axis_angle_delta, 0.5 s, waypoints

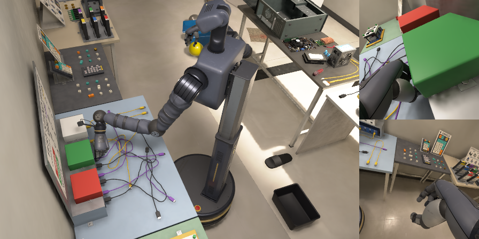R 365 -399 295, -8 18 -98, 90 43 0, 16, tips 15 25 125, 15 69 126, 7 43 74, -10 40 66, -22 39 60. L 446 498 52, 14 27 -95, 79 -61 -6, 0, tips 12 -44 123, 15 -68 126, 7 -45 62, -10 -43 56, -22 -42 50. Base. Camera -358 1142 1423, 30 -61 -74, -87 -49 5

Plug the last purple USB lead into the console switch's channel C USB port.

right position: 0.2 0.1 0.0; rotation: -0.50 0.87 0.02 0.1; gripper: 1.5; thumb: 0.0 0.1 0.0; index: 0.0 0.0 0.0; middle: 0.0 0.0 0.0; ring: 0.0 0.0 0.0; little: 0.0 0.0 -0.1
left position: 0.0 0.0 0.1; gripper: 0.7; thumb: 0.0 1.0 0.1; index: 0.0 -0.7 0.0; middle: 0.0 0.0 0.1; ring: 0.0 0.1 0.1; little: 0.0 0.0 0.0
base: 0.0 0.0 0.0
